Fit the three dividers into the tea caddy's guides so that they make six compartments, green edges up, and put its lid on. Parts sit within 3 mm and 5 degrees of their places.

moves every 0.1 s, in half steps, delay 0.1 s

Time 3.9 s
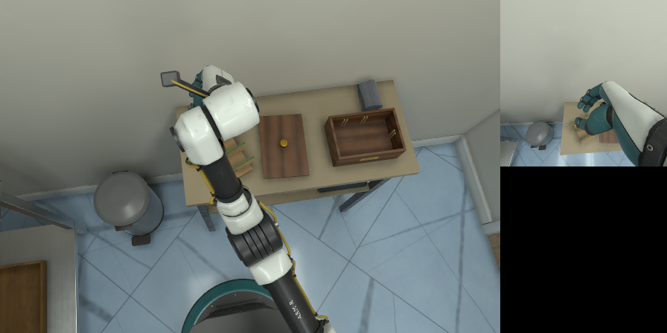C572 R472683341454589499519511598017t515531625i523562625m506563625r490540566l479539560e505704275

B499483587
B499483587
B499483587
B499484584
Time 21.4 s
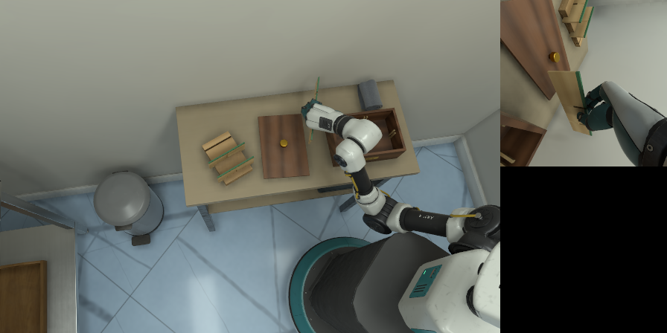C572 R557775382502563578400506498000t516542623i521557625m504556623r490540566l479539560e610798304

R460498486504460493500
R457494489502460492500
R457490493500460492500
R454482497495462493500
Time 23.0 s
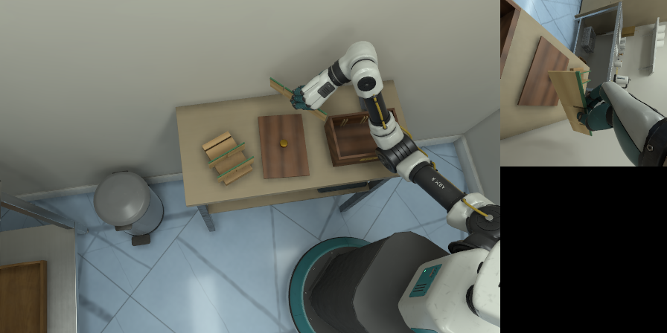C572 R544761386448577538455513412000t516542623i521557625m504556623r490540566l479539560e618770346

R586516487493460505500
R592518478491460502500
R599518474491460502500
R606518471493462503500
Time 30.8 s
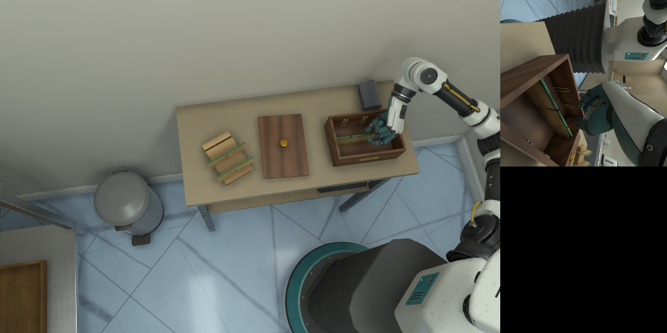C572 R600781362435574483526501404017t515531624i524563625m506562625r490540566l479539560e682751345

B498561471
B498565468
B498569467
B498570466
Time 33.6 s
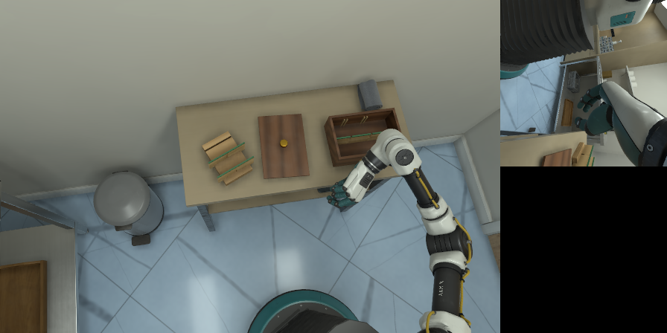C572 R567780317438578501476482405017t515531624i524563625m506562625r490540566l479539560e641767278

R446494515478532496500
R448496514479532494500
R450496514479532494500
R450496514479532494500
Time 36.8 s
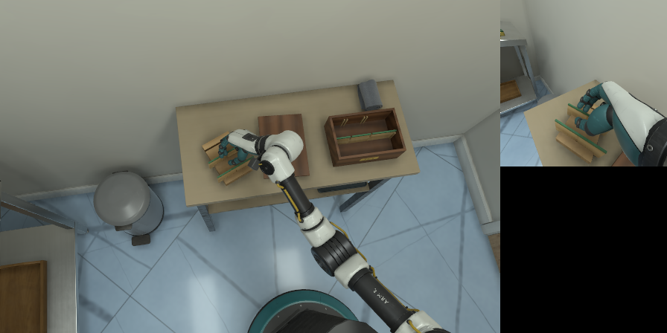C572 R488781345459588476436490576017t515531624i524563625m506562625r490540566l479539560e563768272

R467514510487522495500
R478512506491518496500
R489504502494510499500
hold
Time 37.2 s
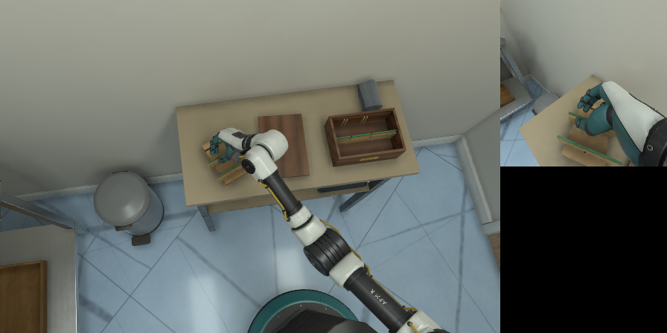C572 R482784348458587474447500585017t515531624i524563625m506562625r490540566l479539560e556759272

R500496498
hold
hold
R501518496
R503538495502500498500
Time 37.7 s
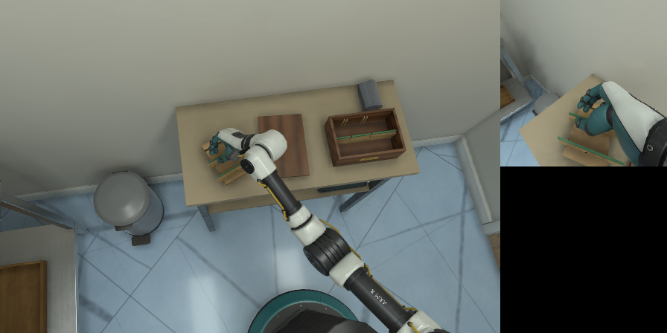C572 R482785348457586473447500585017t515531624i524563625m506562625r490540566l479539560e556759272

R504548493
R501534496
R501518496
hold
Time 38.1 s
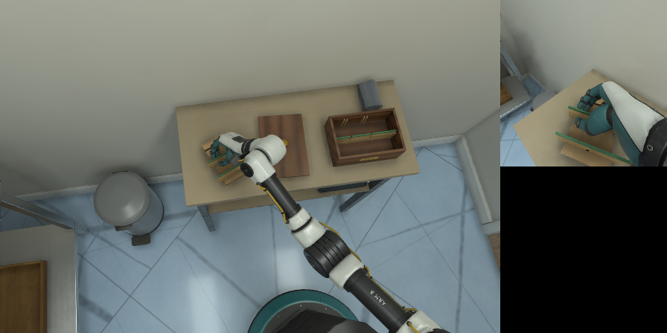C572 R482793347458587474447500585017t515531624i524563625m506562625r490540566l479539560e557762271

R501496496
hold
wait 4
R499494496
hold
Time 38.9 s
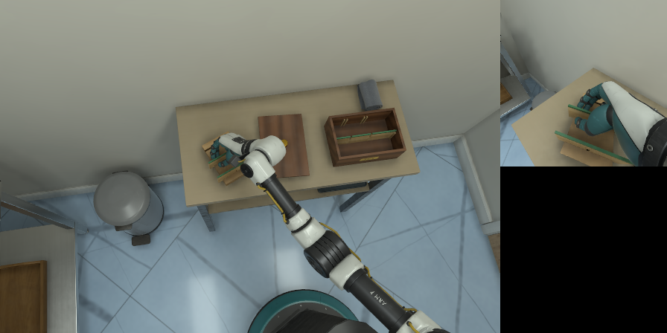C572 R482794348458587474447500585017t515531624i524563625m506562625r490540566l479539560e557762271

hold
R501496496
hold
hold
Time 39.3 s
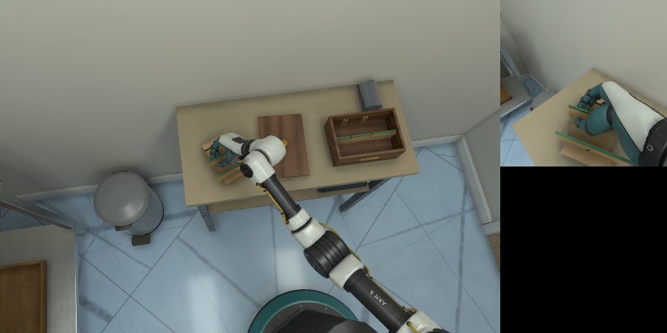C572 R482793347458587474447500585017t515531624i524563625m506562625r490540566l479539560e557762271

hold
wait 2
Rt499504500i499497500m499496499
hold
Rt499504500m499496499
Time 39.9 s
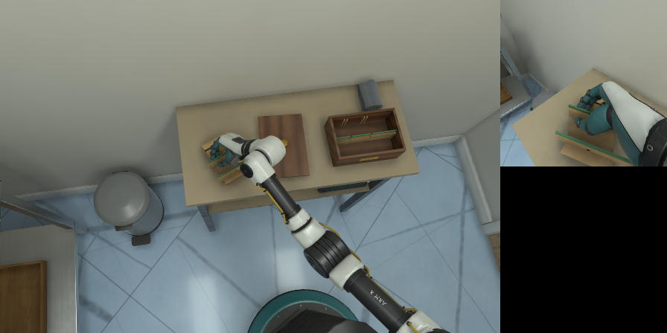C572 R482793347458587474447500585013t515533624i523561625m506560624r490540566l479539560e557762271

Rt500505500i499496499m499496499
Rt501505499i499496498m499496498
Rt501506499i499496499m499496499
Rt501507498i499497499m500496498
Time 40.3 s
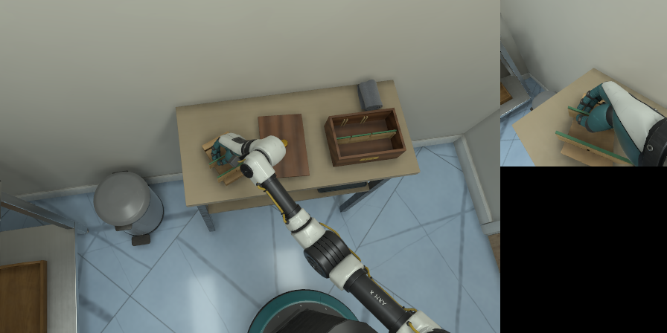C572 R482793347458587474447500585003t515538624i522556624m504556623r490540566l479539560e557762271

Rm500496498
Rt501507498i499496499
Rt501507498m500496498
hold
Ri500496498
Rt502507498
R501492496
R501486496
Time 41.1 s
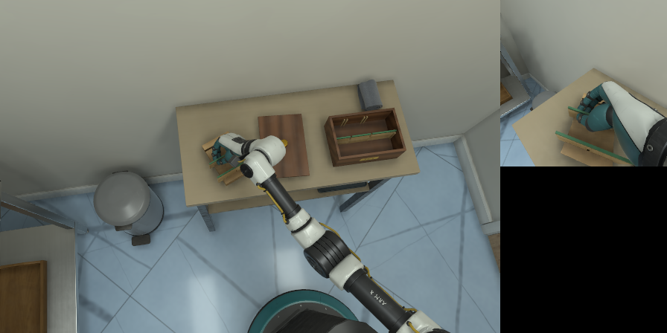C572 R482793347458587474447500585000t515540624i521555624m504555623r490540566l479539560e557762271

R501474496
R501460496
R501446496
R499436496
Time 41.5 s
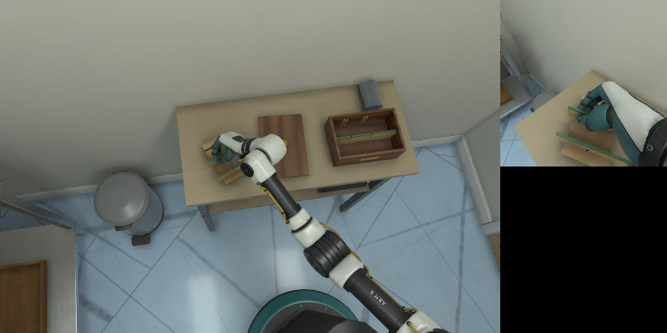C572 R482790347458587474447500585000t515540624i521555623m504555623r490540566l479539560e557761271

R499436496
R499446496
R500462498
hold
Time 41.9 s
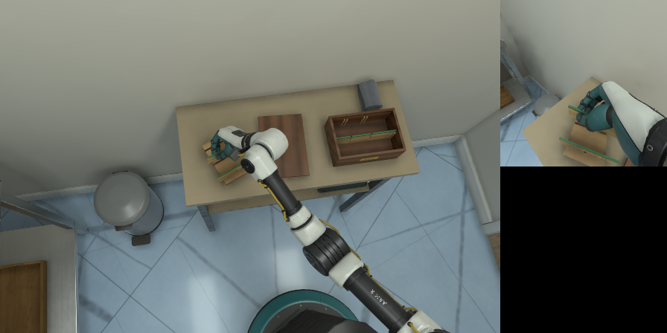C572 R482778347458587474447500585000t516540624i521555624m504555622r490540566l479539560e556758272

hold
R501496496
hold
R505496497
R524496501500506500500
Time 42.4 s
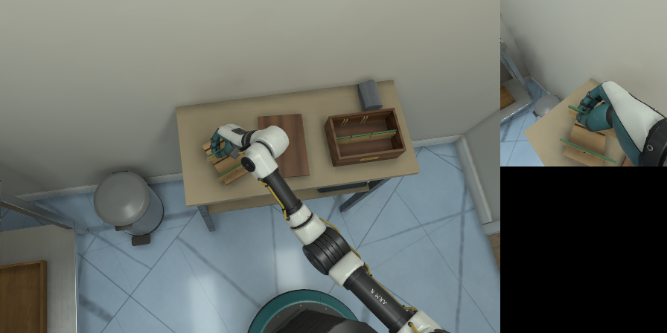C572 R482776347458587474447500585000t516540624i521555624m504555622r490540566l479539560e555757273

R549494508500514500500
R578492516500524500500
R598490520498530500500
R604492519498536502500
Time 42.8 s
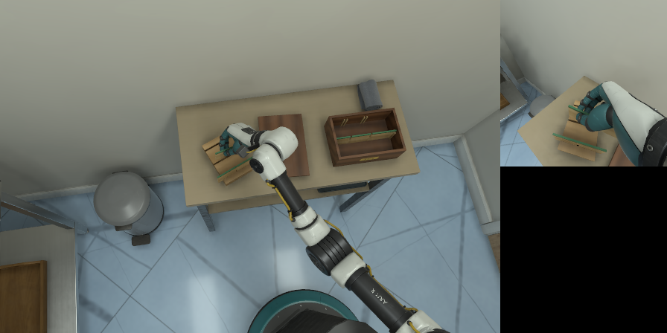C572 R491776350456587478455500589000t516540624i521555624m504554622r490540566l479539560e560763272

R600492519498538500500
R594492517498540500500
R588490518498540500500
R585492515498540500500
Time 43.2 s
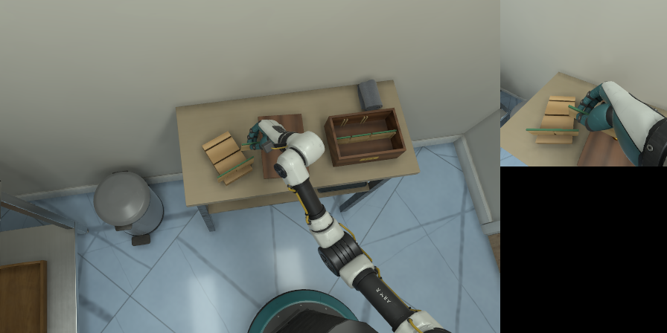C572 R511775354451586489479501598000t516540624i521555624m504554622r490540566l479539560e569774272

R581492515498540500500
R577494514498540500500
R577492514498540500500
R573492513498540498500
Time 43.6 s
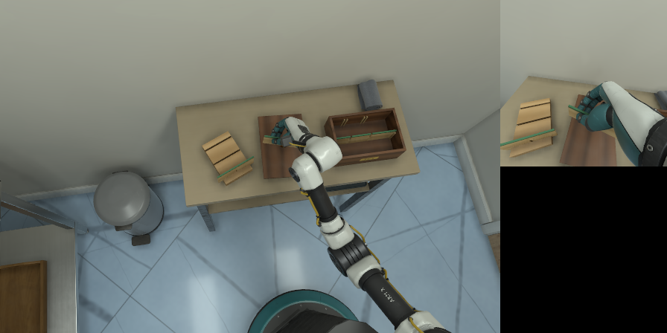C572 R528774358449586502508502600000t516540624i521555624m504554622r490540566l479539560e577779272

R575492513498542498500
R571492513498542500500
R573492513498540500500
R571492513500540500500
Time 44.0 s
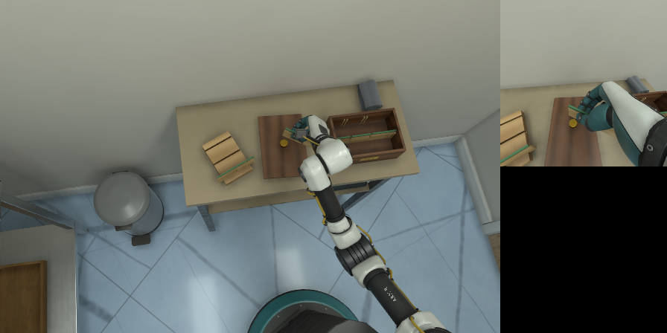C572 R543773362452586515535503593000t516540624i521555624m504554622r490540566l479539560e582781273

R573492513498540498500
R571492515498540500500
R574492515498540500500
R575492513498540500500
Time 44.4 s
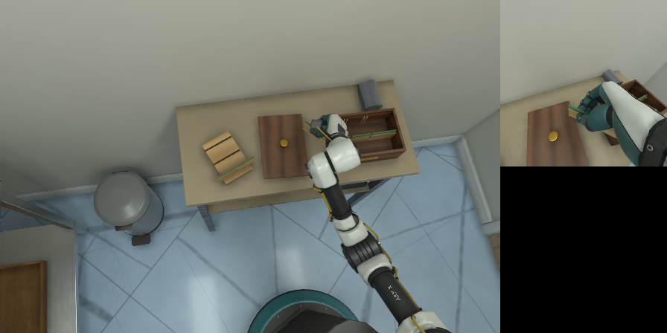C572 R557772366458587527560504580000t516540624i521555624m504554622r490540566l479539560e586781274

R579492514498542498500
R580490517498542500500
R584492517500540500500
R594492519498538500500
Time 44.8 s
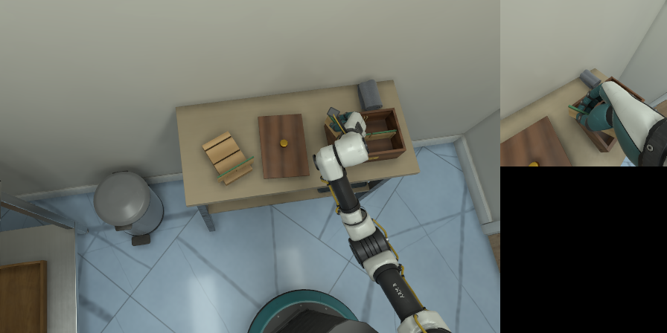C572 R573771370467587536580505560000t516540624i521555624m504554622r490540566l479539560e592779277

R600494521498536498500
R601496523498536500500
R592504521500534500500
R572508515500528500500
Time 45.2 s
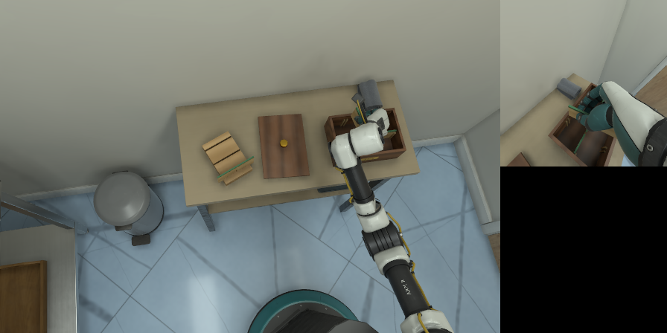C572 R593771374477587543592506538000t516540624i521555624m504554622r490540566l479539560e600775281

R547510508500520498500
R524504503
R506500499500504500500
hold
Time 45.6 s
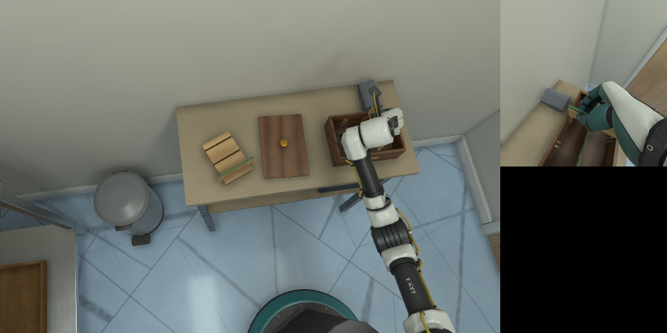C572 R604774377484588546597505524000t516540624i521555624m504554622r490540566l479539560e605773283

R499496496
hold
R501498496
R498502498498500500500
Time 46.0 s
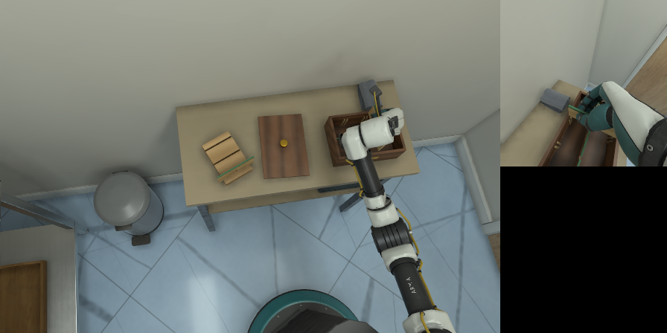C572 R604774377484588545597506523000t516540624i521555624m504554622r490540566l479539560e605773283

R498504498
R498506498
R499508496
R499508496
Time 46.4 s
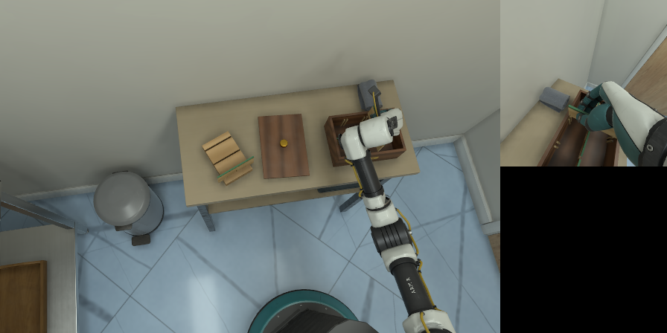C572 R604776377484588545597506523000t516540624i521555624m504554622r490540566l479539560e605773283

R499508496
R498508498
R500508498
R501506496
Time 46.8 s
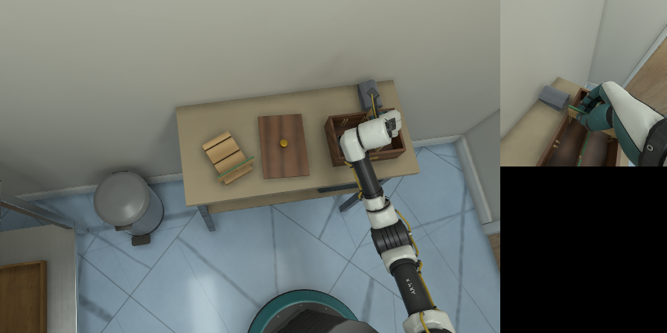C572 R604778377484588545597506523000t516540624i521555624m504554622r490540566l479539560e605775282

R501506496
R499506496
R498508498
R498508498
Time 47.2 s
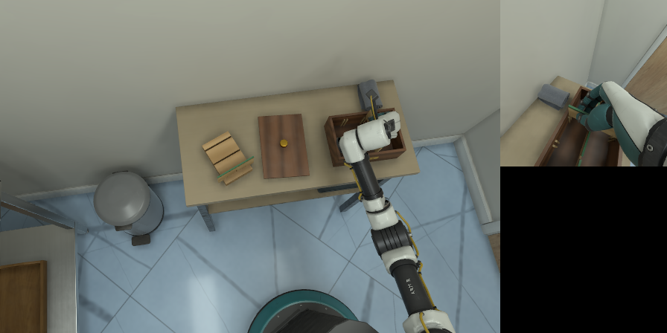C572 R604780377484588545597506523000t516540624i521555624m504554622r490540566l479539560e606776281

R500508498
R501508496
R501508496
R501506496
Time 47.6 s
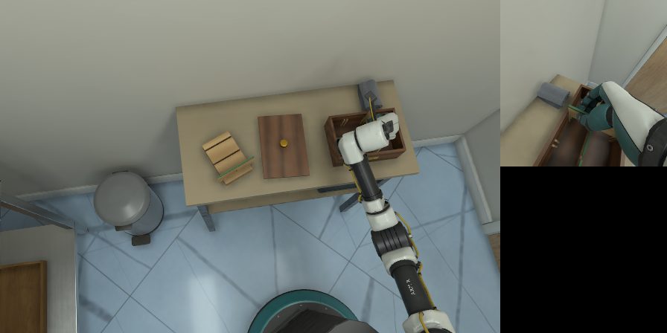C572 R604783377484588545597506523000t516540624i521555624m504554622r490540566l479539560e606777281

R500506498
R498508498
R498508498
R499508496
